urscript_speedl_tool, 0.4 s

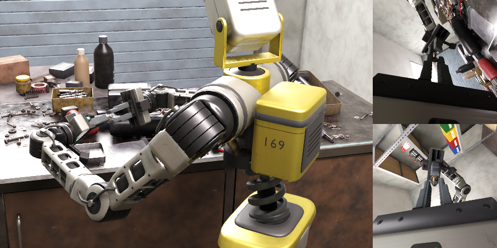R -195 604 1490, -61 0 -79, 31 92 -24, 17. L -225 604 1451, 60 0 80, -58 69 43, 12. Camera 1619, 1 39 92, 100 -3 0

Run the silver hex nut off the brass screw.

speedl(in_tool([0.000, 0.000, 0.000, 0.00, 0.01, 2.18]), a=5) # right
rq_move(216) # right
speedl(in_tool([0.000, 0.000, 0.000, -0.01, 0.01, 2.18]), a=5) # left
rq_move(255) # left
